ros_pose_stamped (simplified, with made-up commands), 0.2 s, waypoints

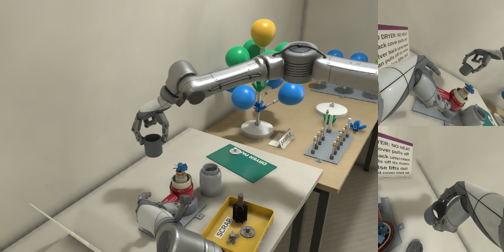R 823 32 203, 0 0 -100, 83 55 0, 51, tips 13 17 134, 26 84 136, 7 84 135, -11 45 61. L 646 187 151, 32 -88 -34, -94 -34 0, 55, tips 11 -2 134, 16 -100 135, 6 -47 80, -11 -44 71. Base. Camera 158 702 735, 54 -70 -46, -80 -59 -4
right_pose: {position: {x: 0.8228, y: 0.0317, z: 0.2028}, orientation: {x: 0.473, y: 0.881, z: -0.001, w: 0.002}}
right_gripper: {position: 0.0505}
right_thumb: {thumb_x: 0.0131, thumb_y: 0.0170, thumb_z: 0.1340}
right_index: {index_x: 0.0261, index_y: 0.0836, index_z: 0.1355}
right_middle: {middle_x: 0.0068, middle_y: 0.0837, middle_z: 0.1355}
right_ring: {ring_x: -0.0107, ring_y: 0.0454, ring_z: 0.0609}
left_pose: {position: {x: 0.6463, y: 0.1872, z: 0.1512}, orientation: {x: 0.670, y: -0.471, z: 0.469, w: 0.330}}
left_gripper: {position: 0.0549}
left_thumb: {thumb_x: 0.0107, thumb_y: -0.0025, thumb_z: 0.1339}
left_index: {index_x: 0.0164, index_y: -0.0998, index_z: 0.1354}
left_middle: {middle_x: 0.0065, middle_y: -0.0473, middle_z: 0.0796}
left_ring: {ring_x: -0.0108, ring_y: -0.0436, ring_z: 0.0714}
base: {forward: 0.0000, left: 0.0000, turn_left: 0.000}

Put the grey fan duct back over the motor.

right_pose: {position: {x: 0.7933, y: 0.0381, z: 0.2397}, orientation: {x: 0.411, y: 0.912, z: 0.000, w: -0.002}}
right_gripper: {position: 0.0356}
right_thumb: {thumb_x: 0.0140, thumb_y: 0.0388, thumb_z: 0.1300}
right_index: {index_x: 0.0249, index_y: 0.0735, index_z: 0.1342}
right_middle: {middle_x: 0.0065, middle_y: 0.0729, middle_z: 0.1331}
right_ring: {ring_x: -0.0107, ring_y: 0.0455, ring_z: 0.0606}
left_pose: {position: {x: 0.6461, y: 0.1871, z: 0.1517}, orientation: {x: 0.670, y: -0.471, z: 0.469, w: 0.330}}
left_gripper: {position: 0.0551}
left_thumb: {thumb_x: 0.0107, thumb_y: -0.0021, thumb_z: 0.1339}
left_index: {index_x: 0.0163, index_y: -0.1001, index_z: 0.1355}
left_middle: {middle_x: 0.0063, middle_y: -0.0475, middle_z: 0.0789}
left_ring: {ring_x: -0.0107, ring_y: -0.0437, ring_z: 0.0706}
base: {forward: 0.0000, left: 0.0001, turn_left: 0.000}
